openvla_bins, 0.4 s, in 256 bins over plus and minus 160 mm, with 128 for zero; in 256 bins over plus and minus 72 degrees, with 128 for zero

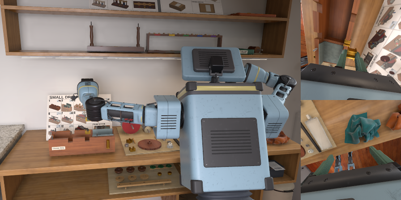R 480 16 1558, -2 97 24, 99 0 11, 110. L -376 109 1543, -2 97 24, -23 -24 94, 25. Base. Camera 654, 2 -97 -24

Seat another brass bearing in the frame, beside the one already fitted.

128 128 128 128 128 128 255 68 153 108 128 130 129 0 128 128 128
